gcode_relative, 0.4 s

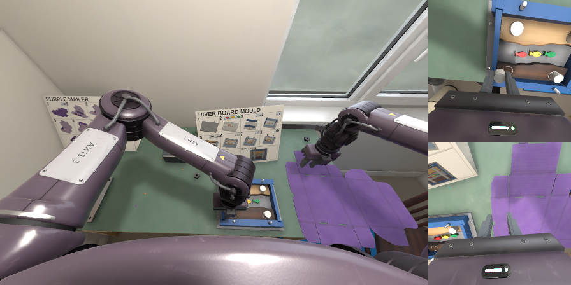R 437 -411 133, 0 0 -100, -3 -100 0, 32. L 268 -55 90, 0 0 -100, 0 -100 0, 25. Base. Head 0 52. Camera 130 -4 690, 61 0 -79, 0 -100 0

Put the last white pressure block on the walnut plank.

T1 G91 G1 X0.0 Y0.3 Z0.2
T2 G91 G1 X-7.9 Y-23.8 Z-10.6 A0.3 B0.1 C-1.4 S19.9
